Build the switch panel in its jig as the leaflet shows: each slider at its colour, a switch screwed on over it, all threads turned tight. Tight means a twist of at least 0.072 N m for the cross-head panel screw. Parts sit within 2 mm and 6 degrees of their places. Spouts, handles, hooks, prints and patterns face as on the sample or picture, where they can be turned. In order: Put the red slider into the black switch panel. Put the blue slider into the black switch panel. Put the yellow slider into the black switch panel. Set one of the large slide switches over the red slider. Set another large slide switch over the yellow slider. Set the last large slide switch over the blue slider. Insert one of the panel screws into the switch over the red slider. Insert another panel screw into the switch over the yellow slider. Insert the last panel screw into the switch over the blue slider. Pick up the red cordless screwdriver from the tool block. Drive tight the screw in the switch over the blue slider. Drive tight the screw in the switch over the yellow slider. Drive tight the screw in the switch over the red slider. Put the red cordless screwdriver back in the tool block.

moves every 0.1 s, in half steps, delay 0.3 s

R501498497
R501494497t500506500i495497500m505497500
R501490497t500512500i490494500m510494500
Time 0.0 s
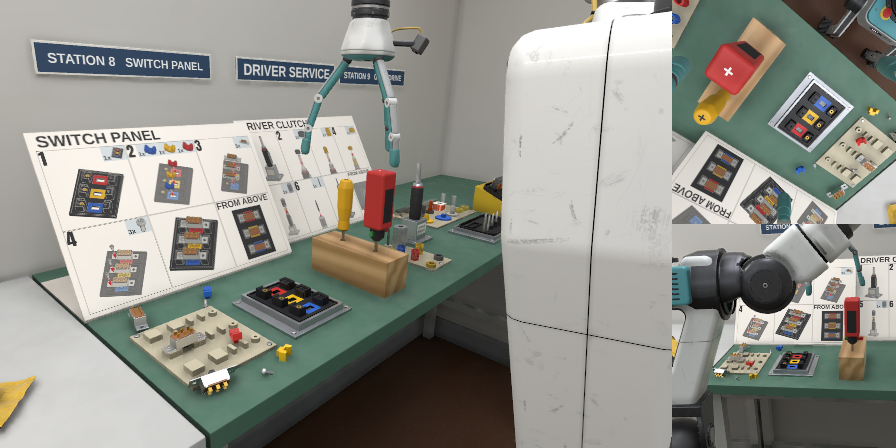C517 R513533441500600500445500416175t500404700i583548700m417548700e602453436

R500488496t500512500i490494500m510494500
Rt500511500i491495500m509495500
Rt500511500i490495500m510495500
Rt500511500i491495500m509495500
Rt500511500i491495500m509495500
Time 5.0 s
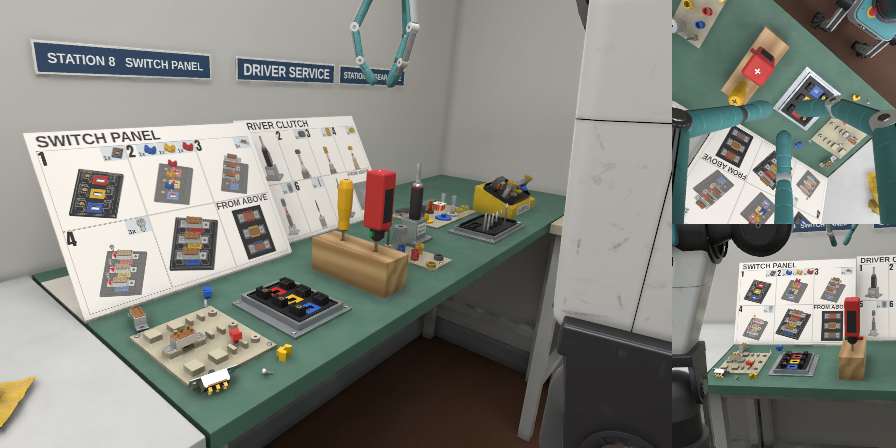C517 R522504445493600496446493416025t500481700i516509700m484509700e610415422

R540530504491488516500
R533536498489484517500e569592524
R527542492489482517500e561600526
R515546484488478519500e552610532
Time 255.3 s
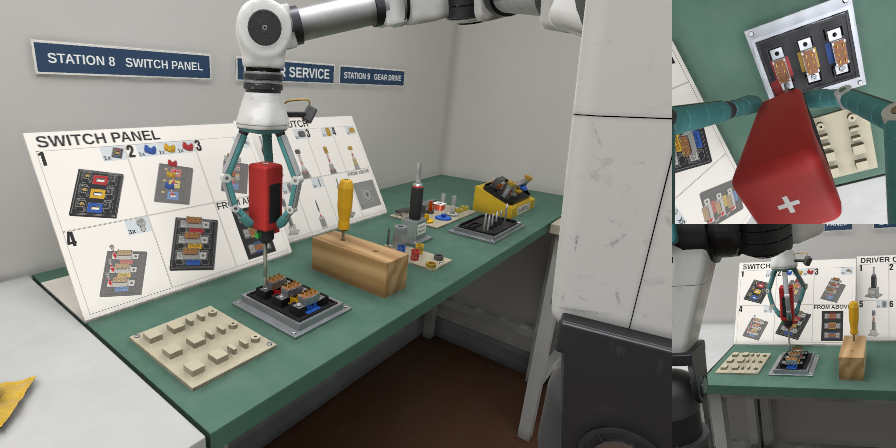C517 R473561430499600501502501400043t500471699i527510699m480515698e556466455

R499496496500476500500m520476490
R499496496500460500500
R499496498500452500500
R501496497500460500500i474485490m525479489
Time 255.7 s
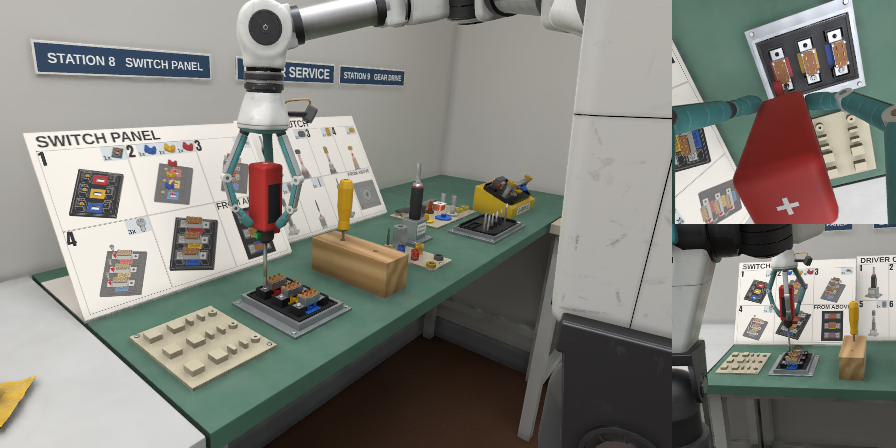C517 R474561430499600501504501400042t500471699i525512699m478514699e556466455

Ri478482491m528482489
Ri480481491m530484489
hold
Rt500524493i479481491m530484489
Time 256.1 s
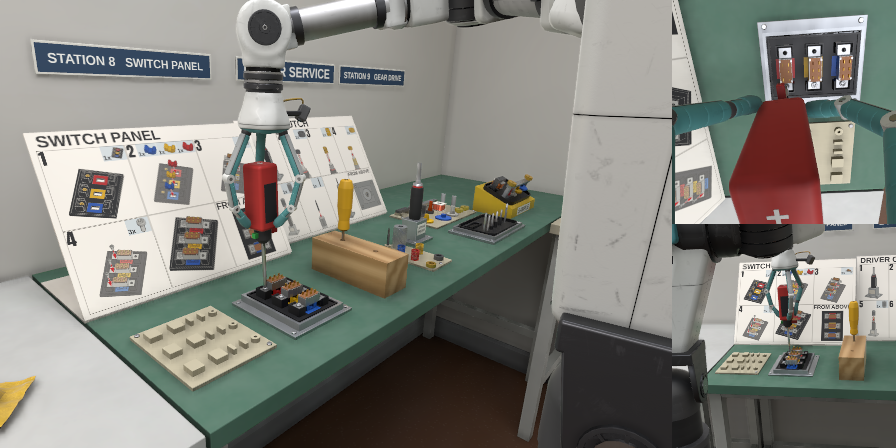C517 R473561430499600500528500404043t500471699i519515698m472509699e556467455

hold
hold
R501492497i478480491m530483489
R501486497
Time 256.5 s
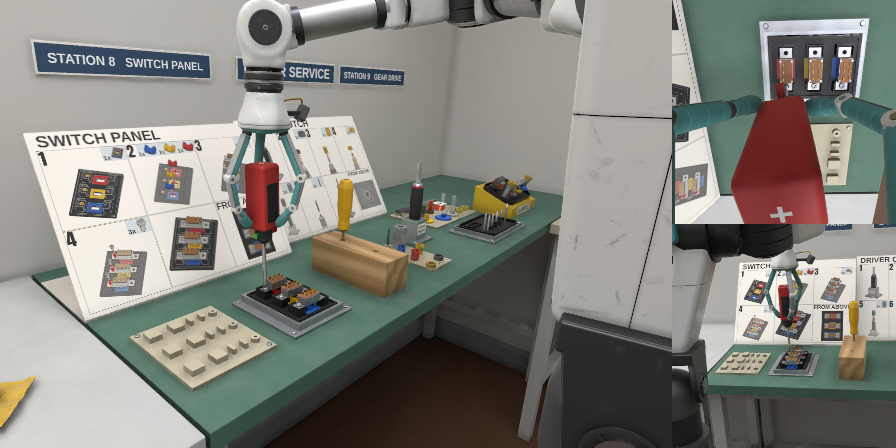C517 R474561430499600500530500405042t500471699i521514699m474511699e557467455

R499476496
R501468497
R511462502503502501500
R529460510503504501500
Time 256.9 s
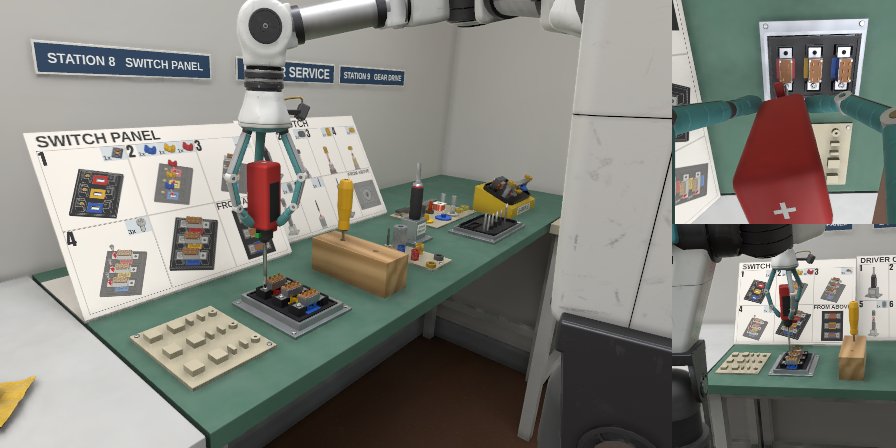C517 R474560430499600500530500405042t500471699i523513699m476512699e557467455

R560462524500508500500
R589468537500512500500e600500512
R610472549500516500500e623506510
R621472555500518500500e638512504
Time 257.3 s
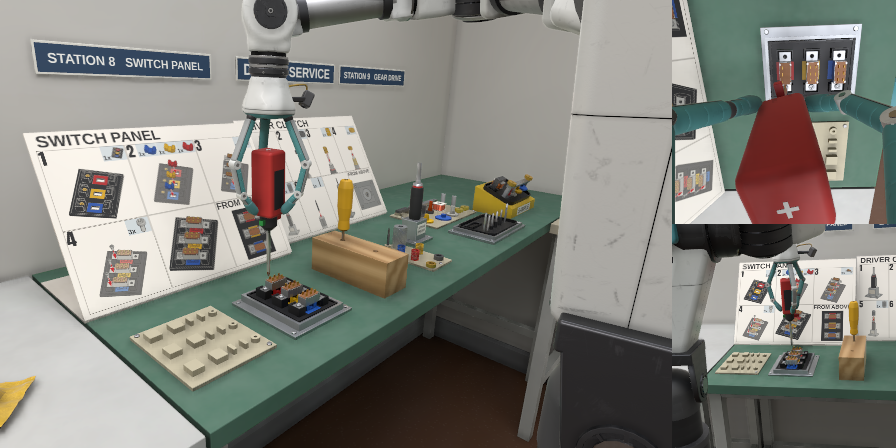C517 R476555431499600501529501404042t500471699i524513699m476513699e559465455

R625472556499518498500
R627472555499518498500
R625472556499518498500
R620474551501518497500
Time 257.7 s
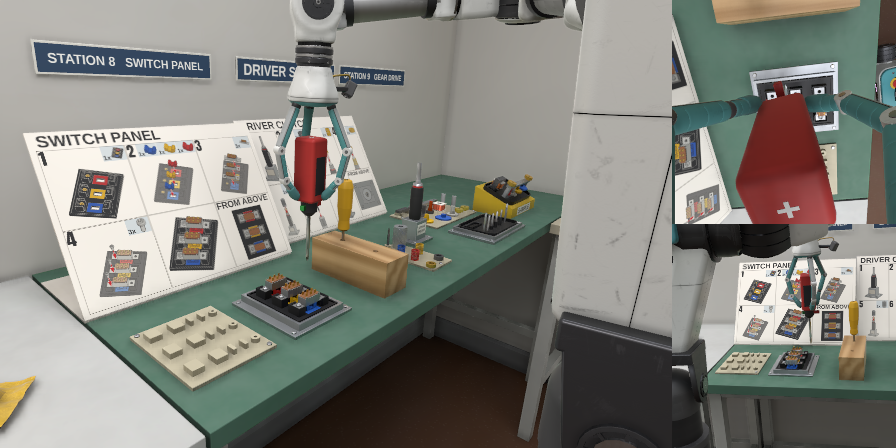C517 R494550440498600501520501402042t500471699i524513699m476513699e579465457

R604480544501516497500
R581492534501512497500
R547504519
R522514507
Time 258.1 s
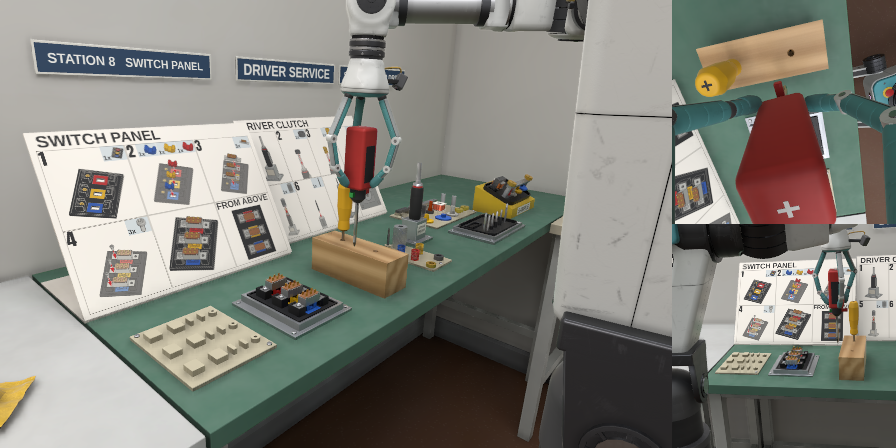C517 R515547450499600501509501400042t500471699i524512699m477513699e602471455

Ri475481489m527483489
hold
R500498496500502500500
hold
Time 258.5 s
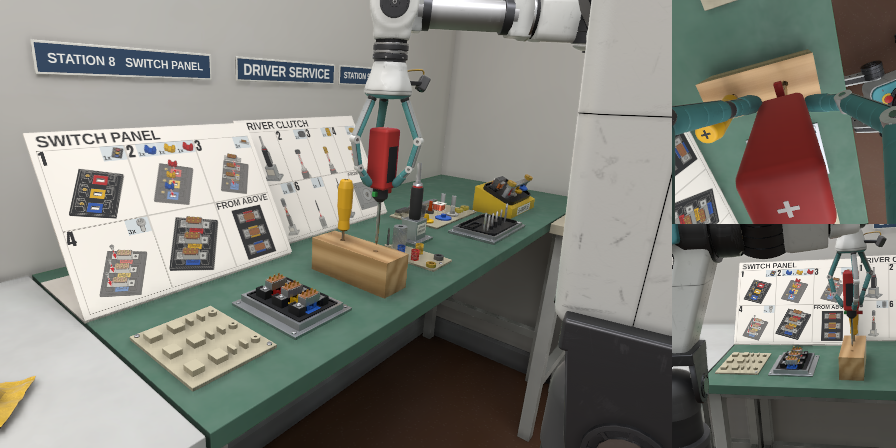C517 R523548454500600501505501400042t500471699i524512699m477513699e612476452

hold
R499496498
R497500499i474482489m526482489
R497506499498502501500
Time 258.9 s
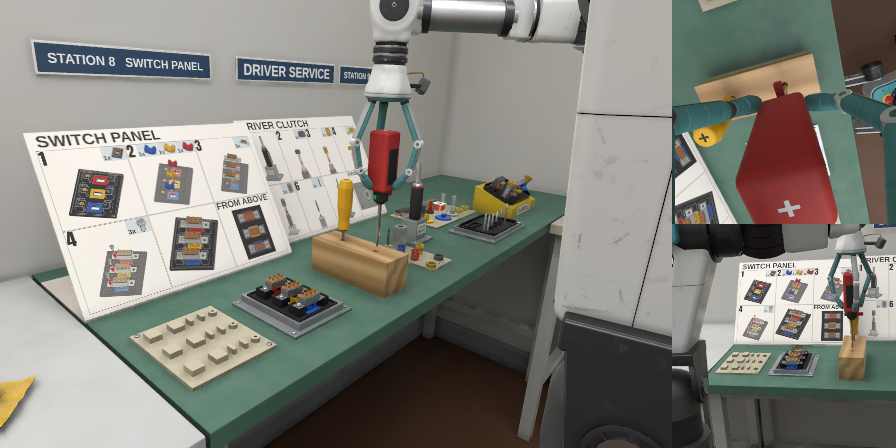C517 R523549454500600501505501400042t500471699i525512699m477513699e612476452

R497512499
R499516498
R501522497
R501530497
R500540496
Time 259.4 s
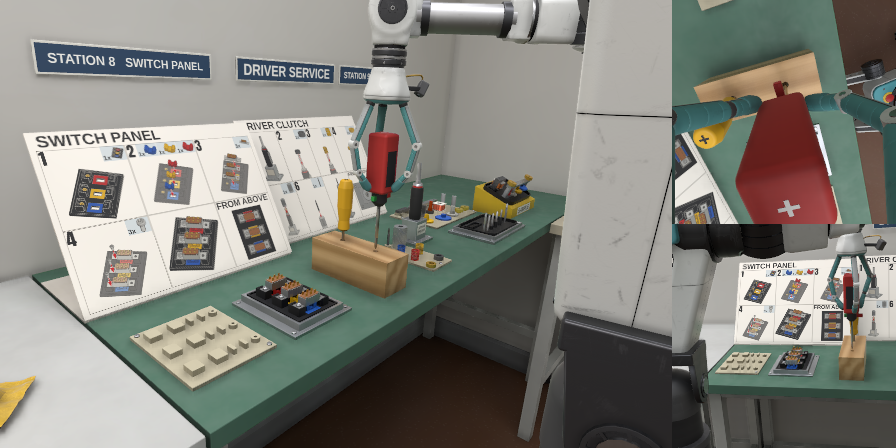C517 R523550454500600500504500400042t500471699i524512699m477513699e612477452

R501550497i473482489m525481489
R499552498
R501548497
R500538496
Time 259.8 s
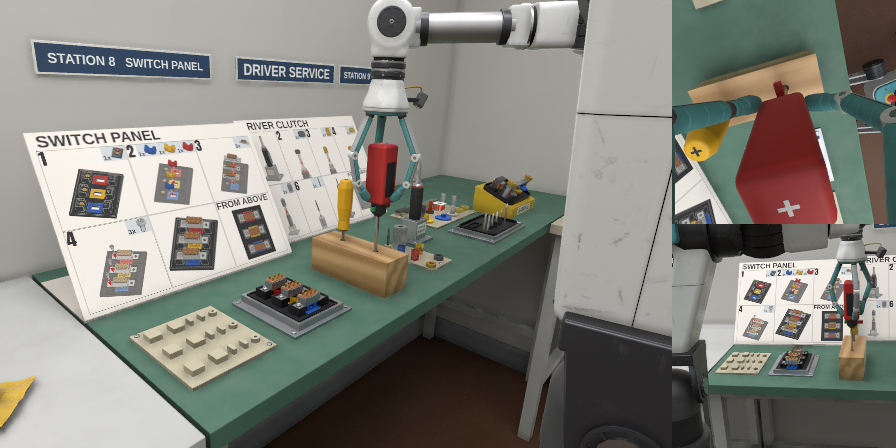C517 R523556454500600500504500400042t500471699i524512699m477513699e612478452

R500526496e497500499
R499514496
hold
R501498497
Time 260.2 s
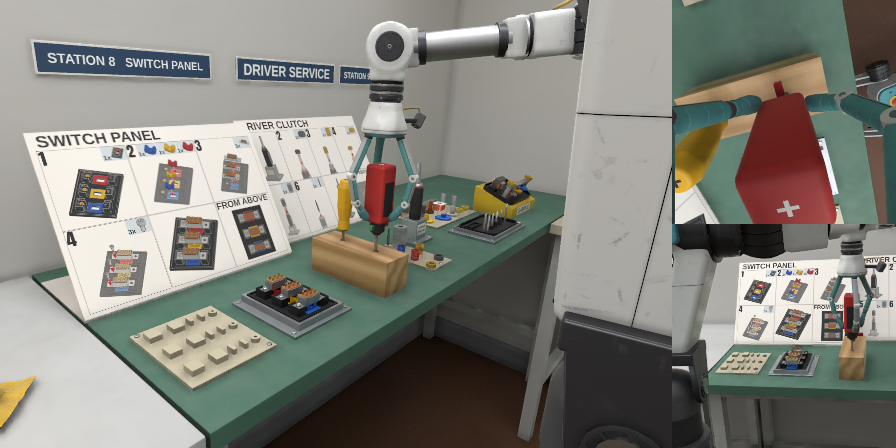C517 R523565455500600500504500400042t500471699i524512699m477513699e611479453

hold
R501496497
hold
R500498496t500512498i487490496m513491496
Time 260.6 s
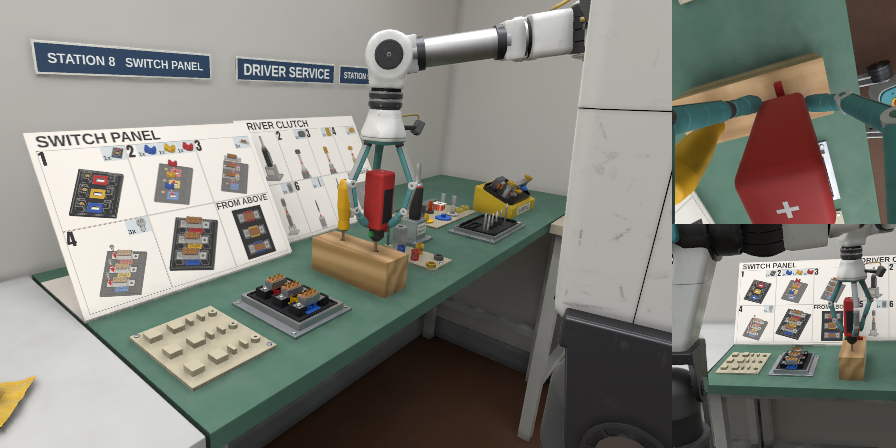C517 R523567454500600500504500400042t500471699i524512699m477513699e611479453

Rt500500499i500500501m500500501
Rt500499500i501500500m499500500
Rt500499500i501501500m499501500
Rt500499500i501501499m499501499
Rt500498500i502501500m498501500
Rt500491500i508505500m492505500
Rt500487500i511507500m488507500
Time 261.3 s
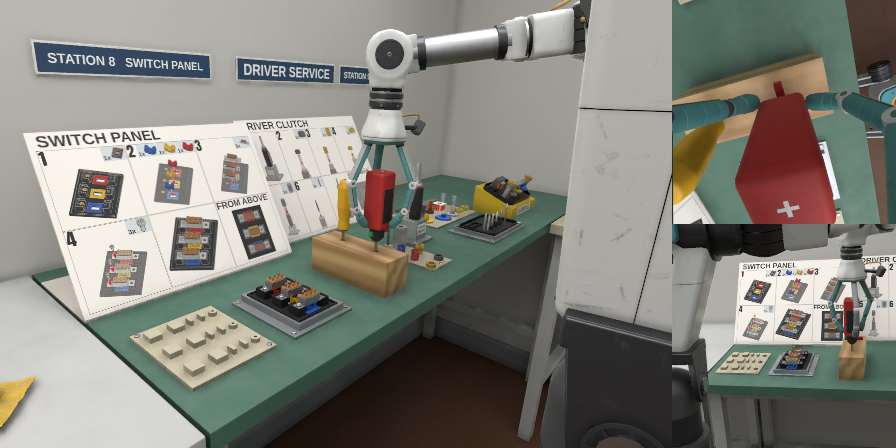C517 R523567454500600500504500400048t500468699i526514700m475514699e611479453

Rt500491500i509506500
hold
hold
hold
hold
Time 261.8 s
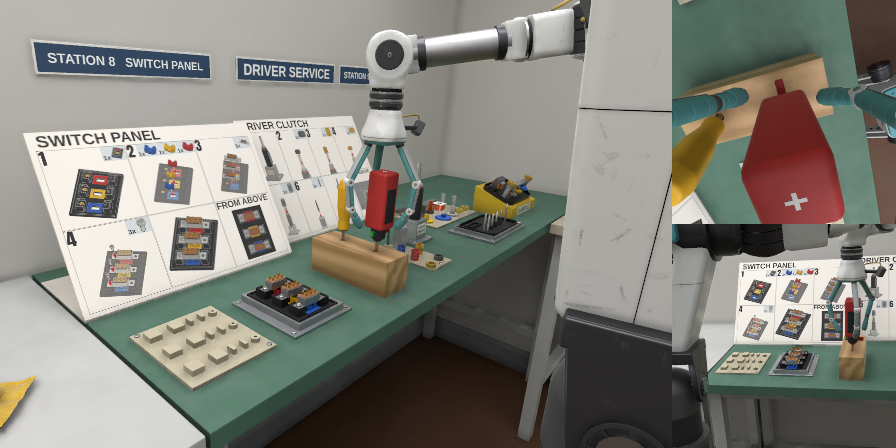C517 R523567454500600500504500400072t500456699i536520699m464521699e611479453

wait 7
R504496494
R514496491
R528494483
R542492476
R553488470
R556484468
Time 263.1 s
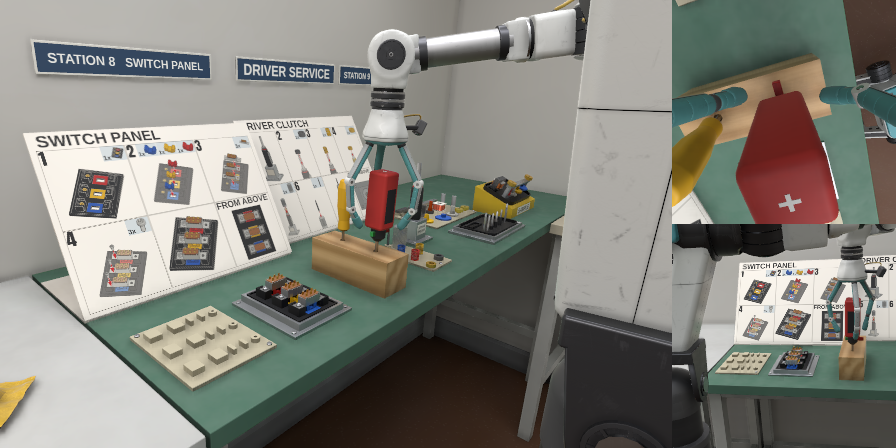C517 R524567454500600500504500400074t500456699i538521700m462521699e611479453

R560478465
R561468464e566534460
R558466466e562538460
R545470472
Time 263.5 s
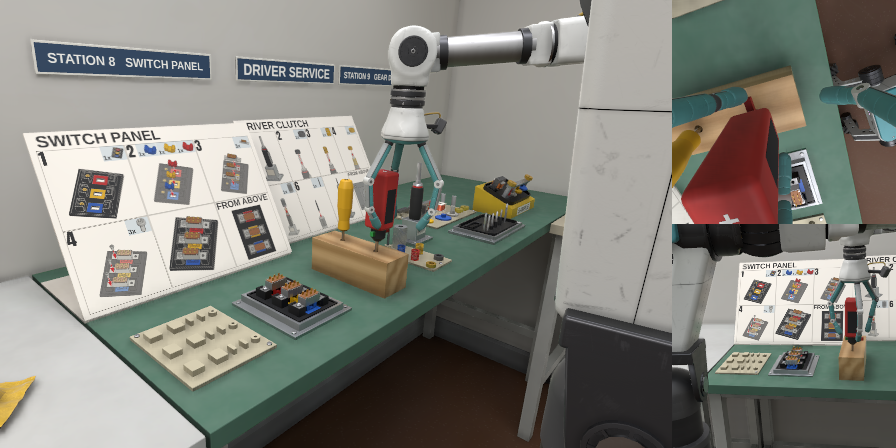C517 R533565450499600500504500400074t500456699i538521700m462521699e620482449

R530480482i500501500
hold
R504494494
hold
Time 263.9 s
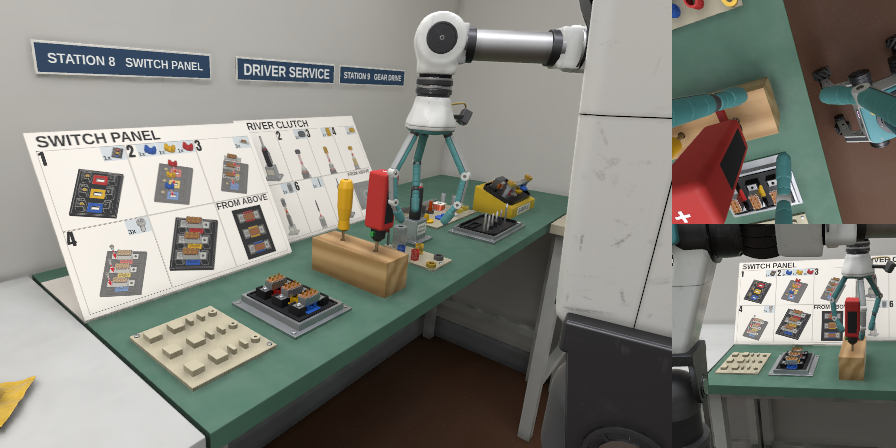C517 R542560445499600500504500400074t500456699i538521700m462521699e630488443

hold
hold
R501498497
hold
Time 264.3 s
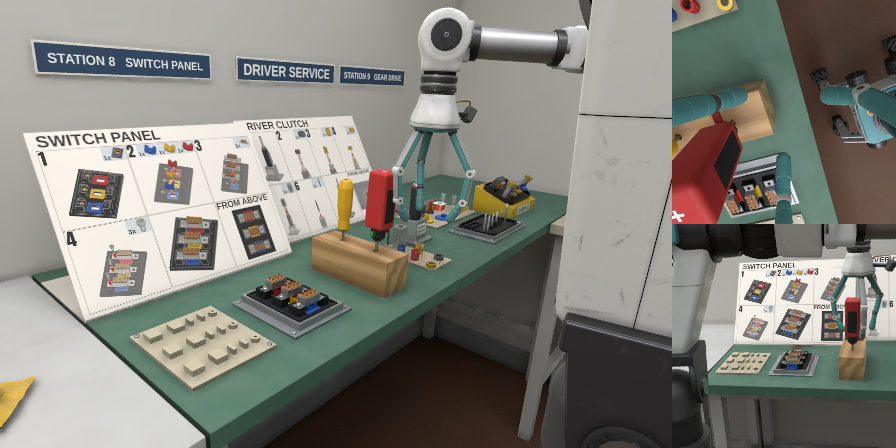C517 R543560444499600500504500400074t500456699i537522700m462521699e632488442

hold
hold
hold
hold
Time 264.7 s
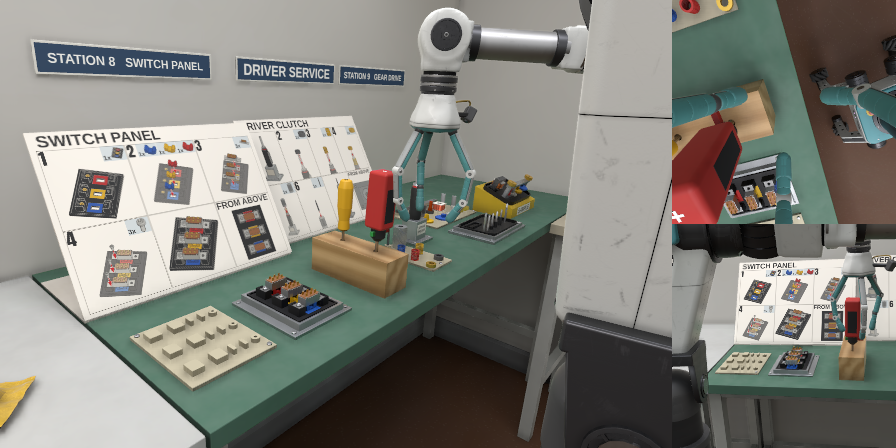C517 R543560444500600500504500400074t500456699i537522700m462521699e632488442

hold
hold
hold
hold
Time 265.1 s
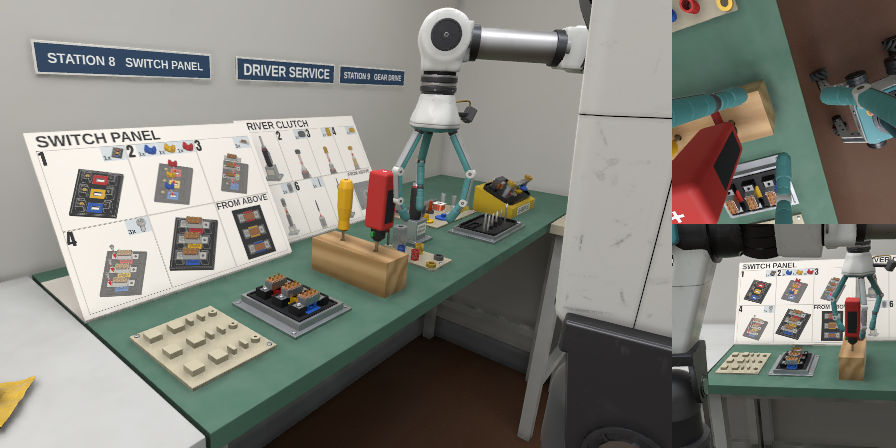C517 R543560444500600500504500400074t500456699i537522700m462521699e632488442

done
